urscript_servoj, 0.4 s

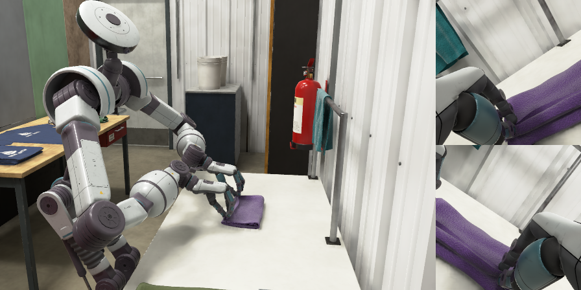R joints 53 44 -72 131 -16 -81 78, 569 -67 847, 40 0 -92, 92 2 40, 0, tips 23 45 154, 31 66 156, 5 62 154. L joints 57 53 -75 131 -13 -76 84, 583 141 846, 40 1 -92, -92 -2 -40, 0, tips 22 -55 151, 31 -70 155, 6 -67 153. Torso joints 489. Base. Camera 739 -1475 1502, -14 96 -26, 99 15 0
servoj([0.9275, 0.7651, -1.2611, 2.2833, -0.2858, -1.4190, 1.3676]) # right
rq_move(255) # right
set_thumb([0.023, 0.045, 0.154]) # right
set_index([0.031, 0.066, 0.156]) # right
set_middle([0.005, 0.062, 0.154]) # right
servoj([0.9934, 0.9305, -1.3029, 2.2911, -0.2318, -1.3316, 1.4744]) # left
rq_move(255) # left
set_thumb([0.022, -0.055, 0.151]) # left
set_index([0.031, -0.070, 0.155]) # left
set_middle([0.006, -0.067, 0.153]) # left
set_torso([0.489])
set_base([0.000, 0.000, 0.0000])

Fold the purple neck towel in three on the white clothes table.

servoj([0.9754, 0.7557, -1.2130, 2.2892, -0.0200, -1.4811, 1.3024]) # right
set_thumb([0.022, 0.050, 0.153]) # right
set_index([0.029, 0.066, 0.154]) # right
set_middle([0.006, 0.066, 0.154]) # right
servoj([1.0470, 0.9288, -1.2642, 2.2943, 0.0454, -1.3664, 1.3909]) # left
rq_move(240) # left
set_thumb([0.021, -0.044, 0.153]) # left
set_index([0.029, -0.071, 0.155]) # left
set_middle([0.006, -0.071, 0.154]) # left
set_base([0.000, 0.000, -0.0001])
